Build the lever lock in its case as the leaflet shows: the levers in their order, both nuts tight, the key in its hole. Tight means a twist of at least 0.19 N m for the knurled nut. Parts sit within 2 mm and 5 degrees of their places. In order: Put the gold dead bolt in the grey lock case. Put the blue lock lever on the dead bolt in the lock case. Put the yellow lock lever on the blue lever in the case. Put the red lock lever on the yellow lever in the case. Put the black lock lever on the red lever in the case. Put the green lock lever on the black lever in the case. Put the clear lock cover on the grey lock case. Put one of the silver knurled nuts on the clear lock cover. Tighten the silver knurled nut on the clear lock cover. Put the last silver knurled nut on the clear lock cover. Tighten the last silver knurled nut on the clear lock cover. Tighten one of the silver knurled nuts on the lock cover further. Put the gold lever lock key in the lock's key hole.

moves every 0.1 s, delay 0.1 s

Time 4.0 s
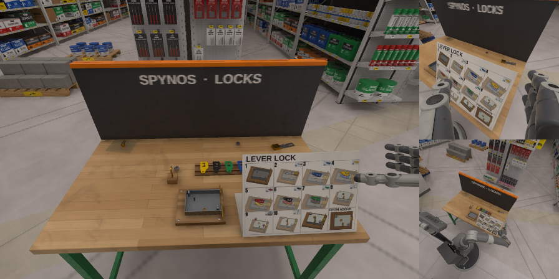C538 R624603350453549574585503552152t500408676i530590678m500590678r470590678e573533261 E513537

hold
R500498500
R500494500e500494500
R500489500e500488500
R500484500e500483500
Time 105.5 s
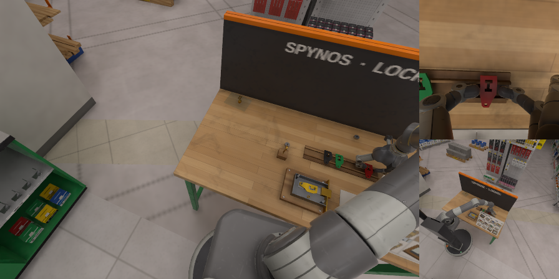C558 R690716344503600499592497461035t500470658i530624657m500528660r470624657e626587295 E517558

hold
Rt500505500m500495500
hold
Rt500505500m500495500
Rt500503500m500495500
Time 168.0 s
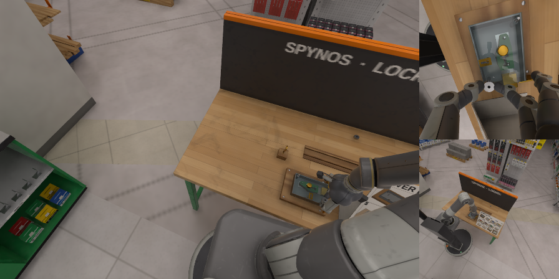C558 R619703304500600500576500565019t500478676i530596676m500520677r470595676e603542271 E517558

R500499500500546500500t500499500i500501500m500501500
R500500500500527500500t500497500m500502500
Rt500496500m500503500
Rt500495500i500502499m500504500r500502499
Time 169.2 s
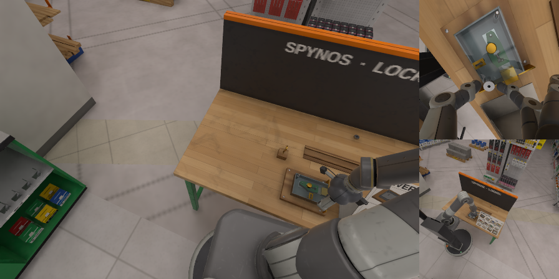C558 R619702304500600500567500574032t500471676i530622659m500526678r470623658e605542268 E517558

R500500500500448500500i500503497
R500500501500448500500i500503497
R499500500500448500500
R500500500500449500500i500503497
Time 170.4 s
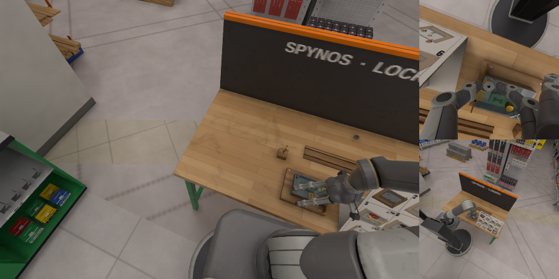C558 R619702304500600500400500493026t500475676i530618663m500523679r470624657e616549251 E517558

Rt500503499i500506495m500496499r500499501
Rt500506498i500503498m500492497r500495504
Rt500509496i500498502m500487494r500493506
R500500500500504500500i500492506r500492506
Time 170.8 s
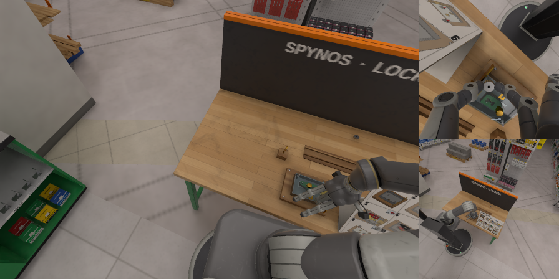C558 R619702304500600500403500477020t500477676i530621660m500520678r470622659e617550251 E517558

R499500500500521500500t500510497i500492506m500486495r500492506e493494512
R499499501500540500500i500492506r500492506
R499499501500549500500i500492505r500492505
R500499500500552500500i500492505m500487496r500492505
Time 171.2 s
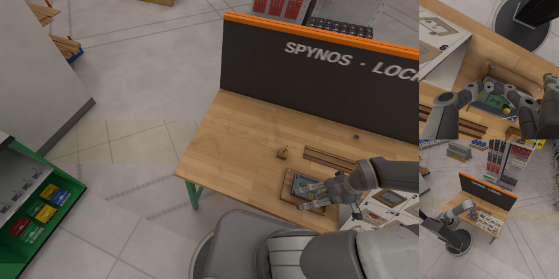C558 R619703304500600500402500519019t500477676i530612667m500519677r470612667e613547256 E517558

R500499500500552501500i500493504r500492505
R499500501500552501500i500492504r500492505
R500500501500552500500i500493504r500492504
R500499501500552500500i500494503r500492504
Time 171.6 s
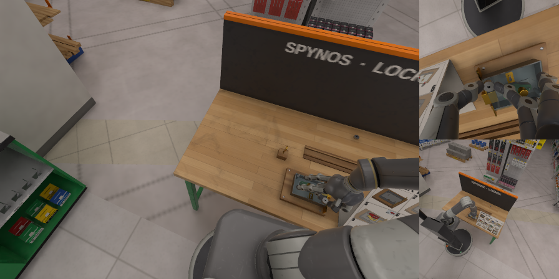C558 R619703304500600500445500584019t500477676i530602673m500519678r470602673e609544263 E517558

R500499500500552500500i500495502r500494503
R500500500500552500500
R500500500500552500500i500497501r500498501
R500499500500552500500
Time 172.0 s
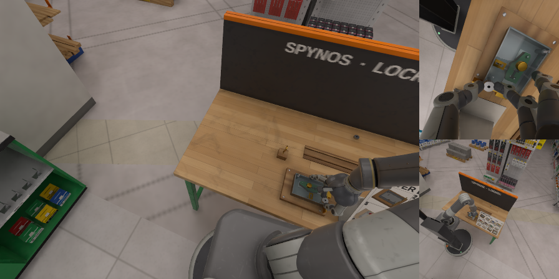C558 R619703304500600500522500597019t500477676i530596676m500519678r470595676e604542269 E517558

R500500500500552500500
R500500500500552500500t500508497m500489496
R500499500500552500500t500503499m500496499e492498510
R500499500500549500500t500499500m500501500
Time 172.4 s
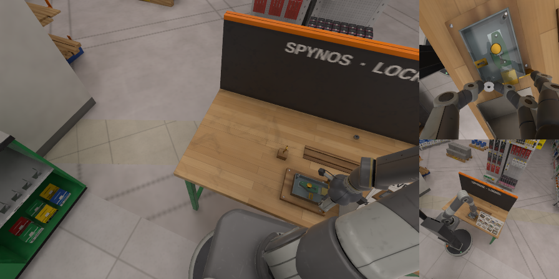C558 R619703304500600500586500551019t500477676i530595676m500520678r470595676e600541275 E517558

R500500499500531500500t500498500m500502500
R500500500500511500500t500497500m500503500
Rt500496500m500504500
Rt500495500i500514493m500505500r500513493
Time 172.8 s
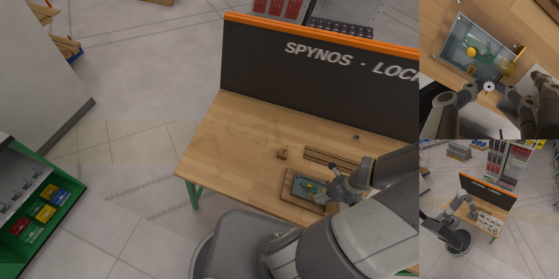C558 R619702304500600500599500515025t500475676i530595676m500523678r470595676e599540277 E517558

Ri500517491r500520489
Rt500498500i500517490r500520488
R500500500500491500500i500516489r500516489
R500499500500471500500i500513490r500511491
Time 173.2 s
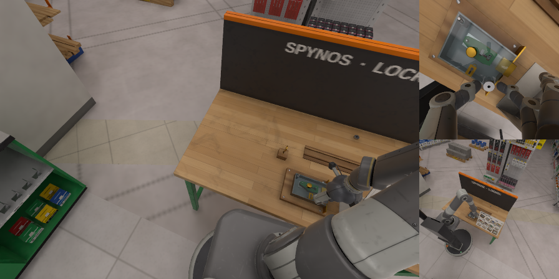C558 R619702304500600500599500517033t500471676i530612667m500527678r470615665e599540277 E517558

R500499500500454500500
R500499500500449500500i500504497r500503497
R499499500500448500500i500504496r500505496
R499500500500448500500i500503497
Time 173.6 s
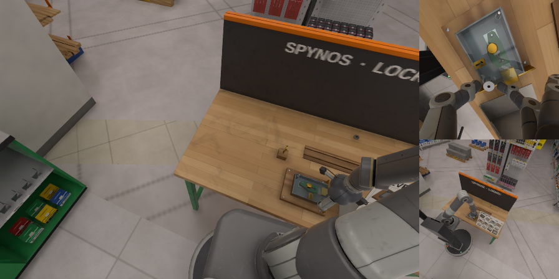C558 R619702304500600500566500576033t500471676i530622659m500527678r470621660e602541271 E517558

R500500500500448500500r500503497
R500500500500448500500
R500500500500448500500e512506483
R500500500500449500500
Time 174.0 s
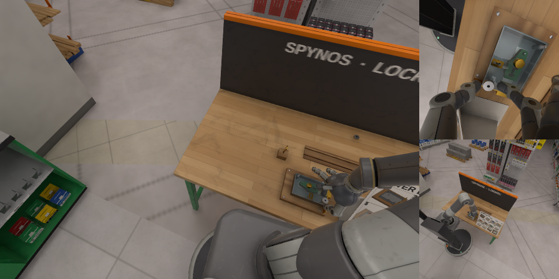C558 R619702304500600501490499600033t500471676i530624657m500527678r470625657e607543264 E517558

R500500499500449500500
R499500499500448500500
R500500500500448500500
R500500500500449499500e510507487
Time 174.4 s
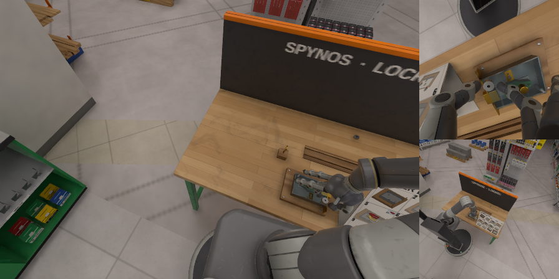C558 R619702304500600500422499562033t500471676i530624657m500527678r470625657e611545258 E517558

R500501500500449499500t500505500m500494500
R500501500500448500500
R501501500500456500500t500505500m500494500
R501501500500477500500t500505500m500495500
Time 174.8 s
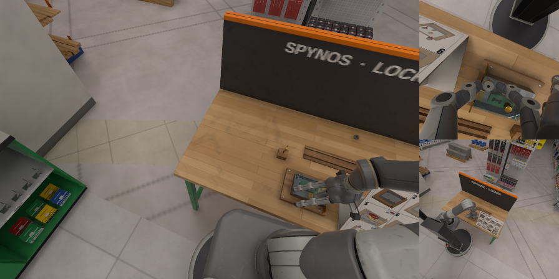C558 R619702304500600500401500489025t500474676i530624657m500522678r470625657e615548253 E517558

Rt500502499m500497499
Rt500505498i500497503m500492497r500496503
Rt500508497i500493506m500487495r500493506
R500499500500508500500t500509497m500486495r500492506
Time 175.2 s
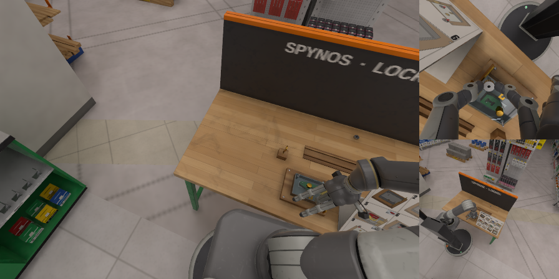C558 R619703304500600500403500477020t500477676i530623658m500520678r470622659e615549253 E517558

R500499500500528500500t500509497i500492506m500486495r500492506
R499500500500544500500t500509497i500492506m500486495r500492506e494496508
R499499501500549500500i500492506r500492505
R500499500500550500500i500492505r500492505
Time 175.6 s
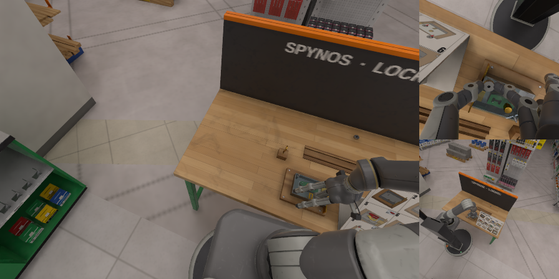C558 R619702304500600500403500524019t500477676i530613666m500519678r470613666e613547256 E517558

R500500500500551500500i500492505r500492505
R499499500500552500500i500492505r500492505
R500499500500552500500i500492505r500492504e492495511
R500500501500552500500i500494503r500491504
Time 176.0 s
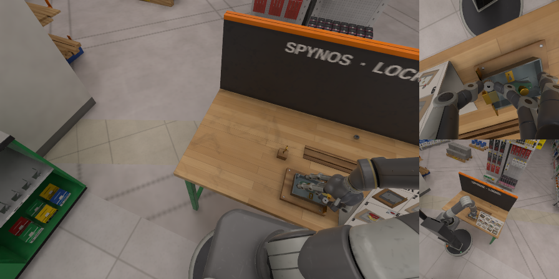C558 R619702304500600500448500586019t500477676i530604672m500519678r470603672e609544262 E517558

R500499500500552501500
R500499500500552500500
R500500500500552500500i500497501r500498502
R500499500500552500500
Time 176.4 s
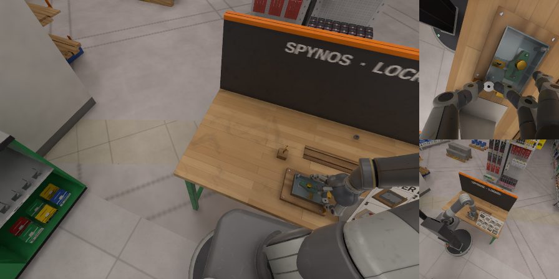C558 R619703304500600500526500597019t500477676i530599675m500519678r470596675e604542269 E517558

R500499500500552500500i500496501r500499501
R500500500500552500500t500507498i500499501m500490497
R500499500500552500500t500502499i500501500m500497499r500500499
R500499500500546500500t500499500i500502499m500501500r500501499
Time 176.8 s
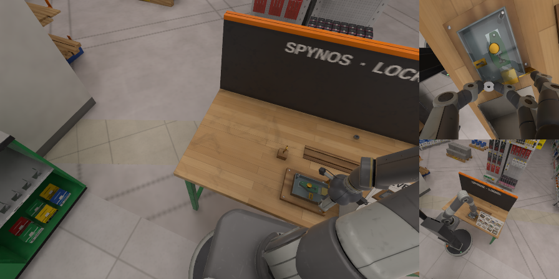C558 R619703304500600500588500548019t500477676i530596676m500519678r470595677e600541276 E517558

R500500500500527500500t500498500m500502500e497499503
Rt500497500m500503500
Rt500495500i500503499m500505500r500502499
Rt500495500i500514493m500505500r500516492
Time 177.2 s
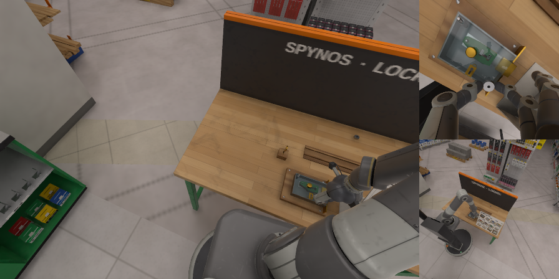C558 R619702304500600500599500515025t500474676i530597675m500522678r470595676e599540277 E517558

Rt500497500i500519488r500520489
R500499500500492500500i500516489r500516490
R500499500500471500500i500514490r500514490
R499499500500454500500i500510492r500511492
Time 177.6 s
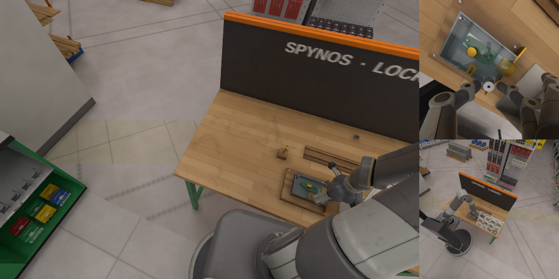C558 R619702304500600500596500526033t500471676i530616664m500527678r470614665e600540275 E517558

R499499500500448500500
R500500500500448500500i500503497r500503497
R500500500500448500500r500502498
R500500500500448500500
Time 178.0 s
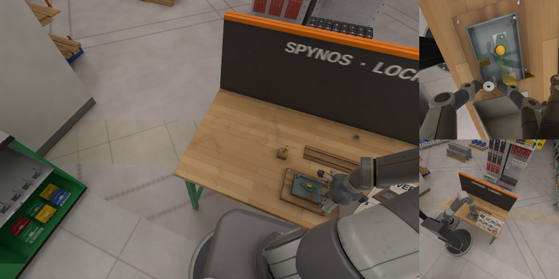C558 R619702304500600500549500587033t500471676i530624658m500527678r470623658e604541269 E517558

R499500500500448500500
R499500500500448500500e513506483
R500500500500449500500
R500500499500449500500
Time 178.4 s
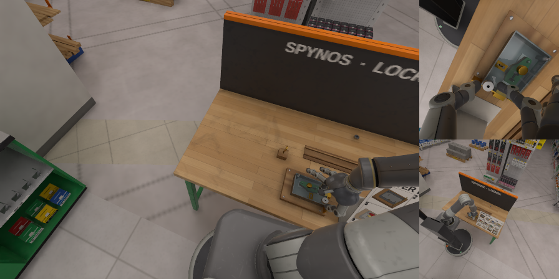C558 R619702304500600501471499596033t500471676i530624657m500527678r470624657e609544262 E517558

R500500500500448500500
R500500500500448500500
R500500500500450500500
R500500500500451499500t500505500m500495500e508506488
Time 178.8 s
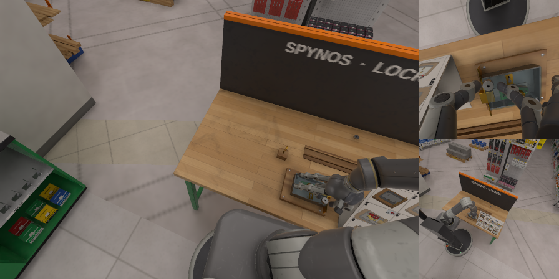C558 R619702304500600500411500546033t500471676i530624657m500527678r470624657e613546256 E517558

R500501500500451499500
R500501499500456500500t500505500m500495500
R501501499500474500500t500505500m500495500
Rt500505500m500496500
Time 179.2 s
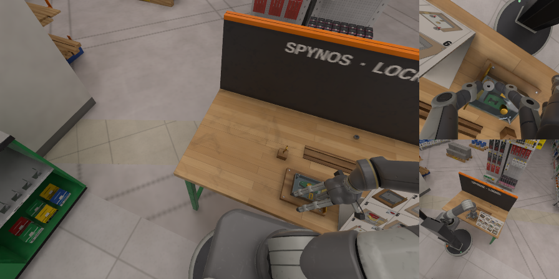C558 R619702304500600500402500479023t500475676i530624657m500522678r470624657e615549252 E517558

Rt500502499i500499501m500495498r500499501
Rt500505498i500495504m500490496r500494505
R499500501500505500500t500508497i500493506m500485494r500493506
R500500501500523500500t500508497i500492506m500487495r500492506
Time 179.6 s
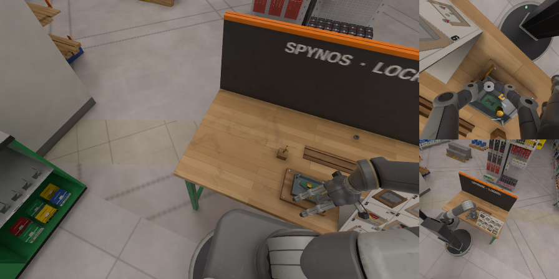C558 R619702304500600500402500478020t500477676i530621659m500520678r470621660e615549253 E517558

R500500501500542500500t500510497i500492506m500486495r500492506
R500499501500549500500i500492506r500492506e494496508
R500499501500550500500i500492505r500492505
R500500500500551501500i500492505r500492505
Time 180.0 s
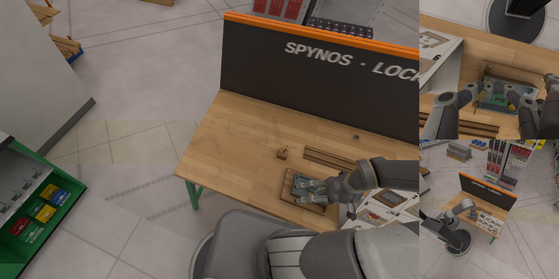C558 R619702304500600500408500538019t500477676i530612667m500519678r470612667e613546257 E517558

R499500501500551501500t500509497i500492505r500492505
R500499501500552500500i500492505r500492505
R500500501500552500500i500492504r500492504
R500500501500552500500i500491504r500494503
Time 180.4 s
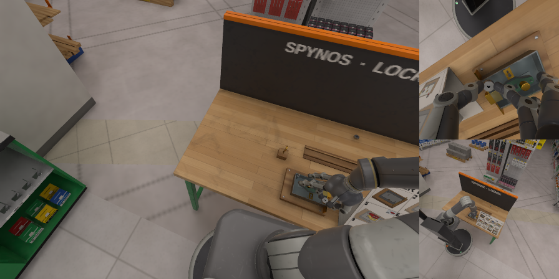C558 R619702304500600500463500593019t500477676i530602673m500519678r470602673e608544263 E517558

R500499500500552500500r500495502e491495512
R500500500500552500500
R500500500500552500500
R500499500500552500500r500498501
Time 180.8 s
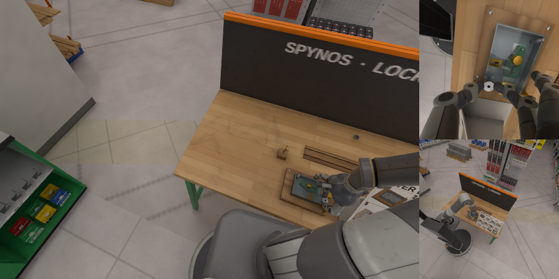C558 R619703304500600500541500591019t500477676i530595676m500519678r470596676e604542270 E517558

R500500500500552500500t500508497m500489496
R500500500500552500500t500503499m500496499r500499500
R500499499500549500500t500499500m500501500r500501499
R500499499500531500500t500498500m500502500
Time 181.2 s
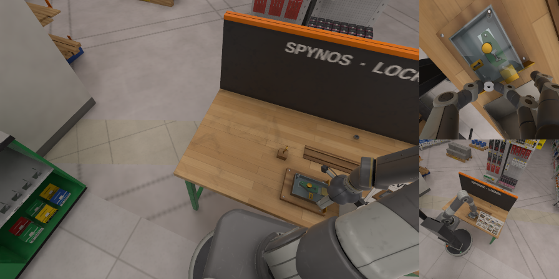C558 R619702304500600500594500534020t500477676i530595676m500520678r470594676e599541276 E517558

R500500500500511500500t500497500m500503500
Rt500496500m500503500
Rt500495500i500513493m500505500r500513493
Rt500497500i500517491r500519489
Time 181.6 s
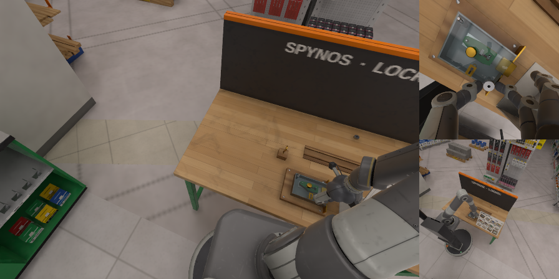C558 R619702304500600500599500515027t500473676i530595676m500524678r470596675e599540277 E517558

R500500500500497500500i500521488r500517490
R500499500500480500500i500514491r500516489e505501491
R499499500500459500500i500512491r500511492
R499499500500450500500i500508493
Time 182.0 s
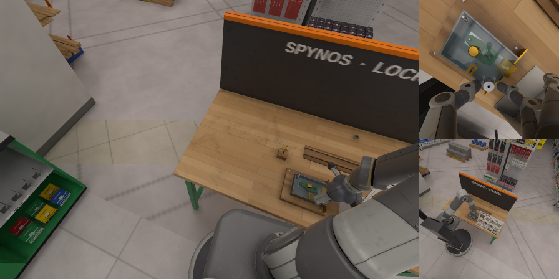C558 R619702304500600500593500536033t500471676i530617663m500527678r470618662e601541273 E517558

R500499500500448500500r500504497
R500500500500448500500
R500500500500448500500r500501499
R500500500500448500500e513505484
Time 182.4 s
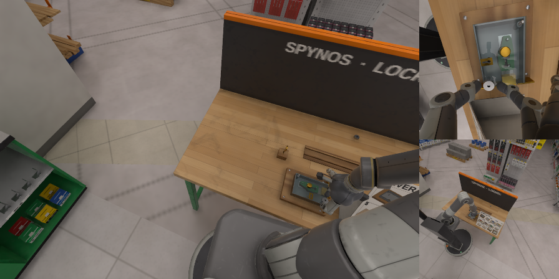C558 R619702304500600500538500593033t500471676i530624657m500527678r470624657e605542267 E517558

R499500500500449500500i500501500
R500500500500448500500
R500500500500448500500
R500500500500448500500
